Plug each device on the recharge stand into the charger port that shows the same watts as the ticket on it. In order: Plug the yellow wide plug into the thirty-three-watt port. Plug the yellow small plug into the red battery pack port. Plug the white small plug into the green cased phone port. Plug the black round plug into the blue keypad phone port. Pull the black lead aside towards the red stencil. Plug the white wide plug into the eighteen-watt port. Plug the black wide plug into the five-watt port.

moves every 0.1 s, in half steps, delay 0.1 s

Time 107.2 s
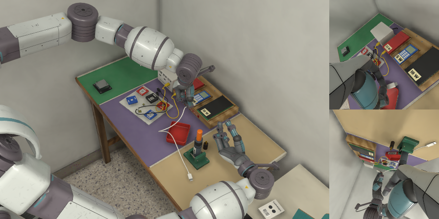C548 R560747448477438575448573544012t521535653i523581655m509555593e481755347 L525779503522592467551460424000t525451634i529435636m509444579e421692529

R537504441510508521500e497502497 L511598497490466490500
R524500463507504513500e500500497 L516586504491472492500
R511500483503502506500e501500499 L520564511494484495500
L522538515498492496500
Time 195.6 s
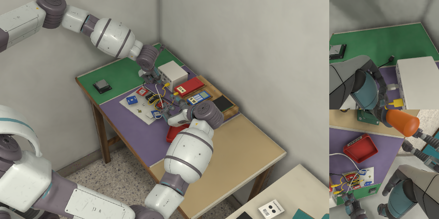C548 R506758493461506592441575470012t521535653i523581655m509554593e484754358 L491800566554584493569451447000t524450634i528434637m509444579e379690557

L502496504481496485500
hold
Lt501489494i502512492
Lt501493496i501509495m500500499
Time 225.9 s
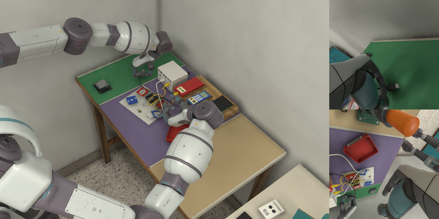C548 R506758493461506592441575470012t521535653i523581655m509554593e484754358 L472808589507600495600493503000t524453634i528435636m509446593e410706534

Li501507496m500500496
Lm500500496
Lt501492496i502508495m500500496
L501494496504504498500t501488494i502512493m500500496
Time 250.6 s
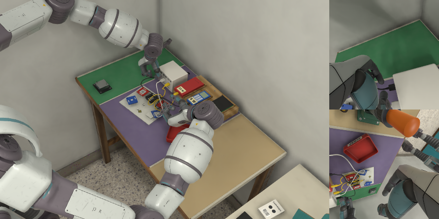C548 R506758493461506592441575470012t521535653i523581655m509554593e484754358 L485798577529594483573467441009t524463633i526421635m509446593e394681552

L471460470504488507500
L466464443507480510500
L467466425509472514500
L467474416509468517500e525472488
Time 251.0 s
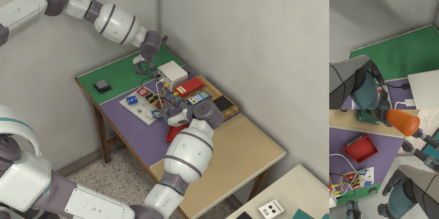C548 R506758493461506592441575470012t521535653i523581655m509554593e484754358 L478790569526596490581473448009t524463633i526421635m509446593e390674554

L469482413506466517500
L476492414503466517500
L481502418499464516500
L485510420496464513500
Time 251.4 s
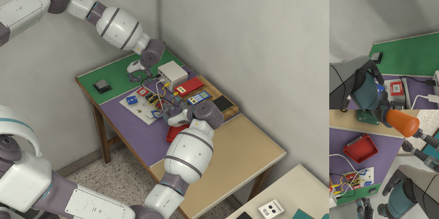C548 R506758493461506592441575470012t521535653i523581655m509554593e484754358 L472786551517599500594484469009t524463633i526421635m509446593e395670552

L488514423495464511500
L489514424495464511500
L489516427495466511500
L493528441496472510500
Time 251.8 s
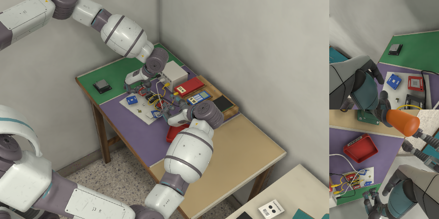C548 R506758493461506592441575470012t521535653i523581655m509554593e484754358 L469789535509600501599491495009t524463633i526421635m509446593e400674548

L496540458496478507500
L498548473499484504500
L498550484499488501500e515530487
L500546492499492501500
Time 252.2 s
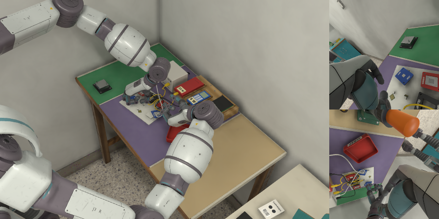C548 R506758493461506592441575470012t521535653i523581655m509554593e484754358 L468797527504600501599496510009t524463633i526421635m509446593e404681545

L500538494499494501500
L500524497
hold
hold
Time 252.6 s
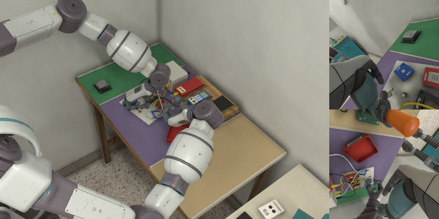C548 R506758493461506592441575470012t521535653i523581655m509554593e484754358 L468804526503600500599497513009t524463633i526421635m509446593e406686543

hold
L506510500500498500500t500499500i500501500
L513520501499494501500m500500499
L513522501t501497499i501504499m500500497
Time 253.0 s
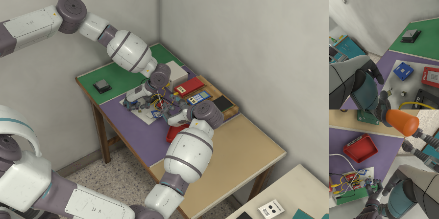C548 R506758493461506592441575470012t521535653i523581655m509554593e484754358 L469805526503600500599497514008t524463633i526421635m509446593e406687543

L509518503501496501500t500501500i500501500m500499500
L503516503t500499500m500500501
L500514500
L500510500t500499500i500499500
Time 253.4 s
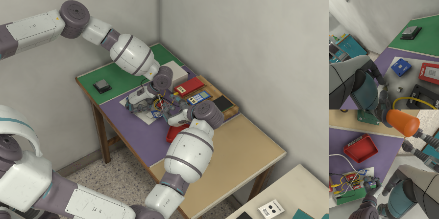C548 R506758493461506592441575470012t521535653i523581655m509554593e484754358 L470809527502600501599498517007t524462633i526423635m509446593e409691540

hold
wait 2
Lt500497500i500503500
Lt500496500i500504501
Lt500496500i500504501
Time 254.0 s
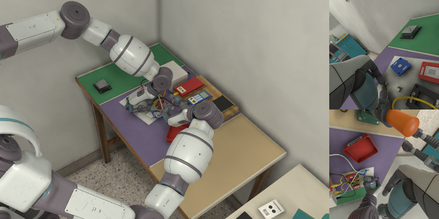C548 R506758493461506592441575470012t521535653i523581655m509554593e484754358 L470810527502600501599498517006t524461633i526423635m509446593e409691540

Lt500497500i501504500
Lt500497500i501505500
Lt500497500i501505500
Lt500497500i500504500
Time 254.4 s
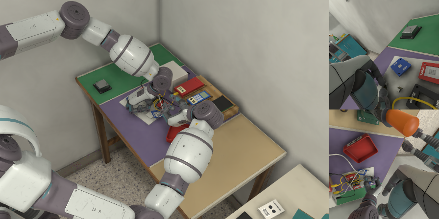C548 R506758493461506592441575470012t521535653i523581655m509554593e484754358 L470810527502600501599498517000t524456633i527428635m509446593e409691540

Lt500497500i500499500
Lt500496500
Lt500496500
Lt500496500
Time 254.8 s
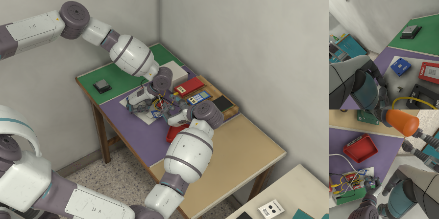C548 R506758493461506592441575470012t521535653i523581655m509554593e484754358 L470810527502600501599498517000t524452633i527429635m509446593e409691540

Lt500501499i500502499
Lt500500499i500503499m500500496
Li500503499
Li500503499m500500496
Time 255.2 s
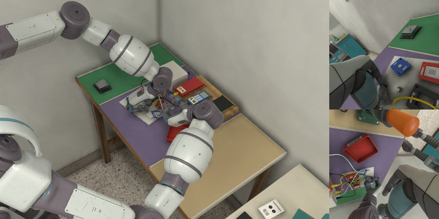C548 R506758493461506592441575470012t521535653i523581655m509554593e484754358 L470810527502600501599498517000t524450632i527430634m509446590e409691540

Lm500500496
Lt500499500m500500496
Lm500500496
Lm500500496
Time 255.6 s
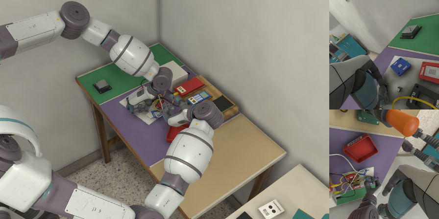C548 R506758493461506592441575470012t521535653i523581655m509554593e484754358 L470810527502600501599498517000t524450632i527431634m509446585e409691540

hold
Lm500499498
Li500502500
Lm500499499
L500498500t500499499
L500490500i500503499
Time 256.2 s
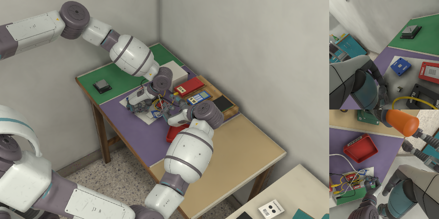C548 R506758493461506592441575470012t521535653i523581655m509554593e484754358 L470810527502600501599498517000t524449632i527431635m509445581e409691540

L500484500
L497480500t500499500
L494486497
hold
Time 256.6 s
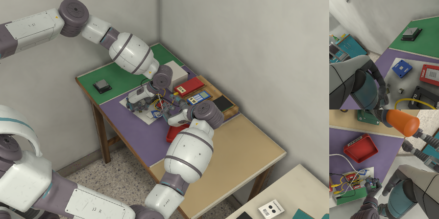C548 R506758493461506592441575470012t521535653i523581655m509554593e484754358 L470807527502600501599498517000t524449632i528432635m509444581e408689541

Lt500499500i500501500
Lm500501502
Lm500501503
L503500500499498501500t500501500i500500499
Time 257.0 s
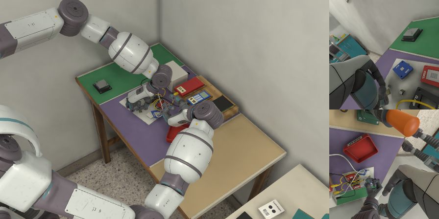C548 R506758493461506592441575470012t521535653i523581655m509554593e484754358 L469806526502600501599498517000t524449633i527432635m509445582e407689542

L507500501497494509500t500505500i499496500m500500503
L509504503498492514500t500510501i499491500
L511506503498492514500t500511501i499491501m500503506
L509506503499494510500m500500507
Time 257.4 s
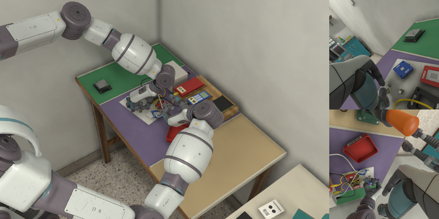C548 R506758493461506592441575470012t521535653i523581655m509554593e484754358 L470807527495600499598505521001t524457633i527425635m509446586e410691539

L503508500500496506500m500499506
L500510500t500501500
L499510501500500500500
L499510501
